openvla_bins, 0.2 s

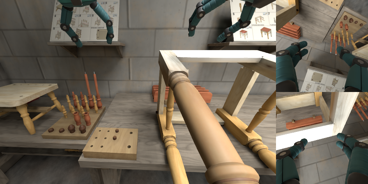R 203 -173 296, -15 36 92, -97 -21 -8, 76, tips 0 -47 145, 12 46 146, -12 46 147. L -140 -166 323, 2 59 81, -96 24 -15, 76, tips 0 48 146, 12 -45 146, -12 -45 147. Base. Head -5 23. Camera 1063, 0 -92 -39

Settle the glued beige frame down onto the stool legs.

128 128 128 128 128 128 154 128 128 128 128 128 128 128 128 128 128 128 128 128 128 128 152 128 128 128 128 128 128 128 128 128 125 120 128 128 128
